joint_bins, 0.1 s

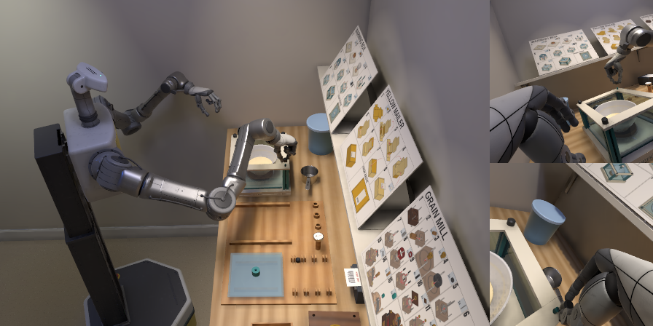R joints 57 37 -39 93 39 -83 42, 776 -171 206, 3 -1 -100, 99 13 3, 6, tips 15 32 135, 17 60 136, 7 48 68, -11 46 61. L joints 16 43 7 127 72 -69 13, 589 266 236, 19 -52 -83, -81 40 -44, 40, tips 14 -23 134, 26 -79 135, 7 -79 135, -11 -43 71. Torso joints 773. Base. Camera 139 -1575 1432, 24 74 -63, 93 -35 -6

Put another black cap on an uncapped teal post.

128 127 127 127 128 129 127 0 127 129 129 128 128 128 128 128 128 128 128 128 128 128 128 128 128 128 128 98 128 128 128 128 128 128 128 128 128 128 128 128 128 128 128 128
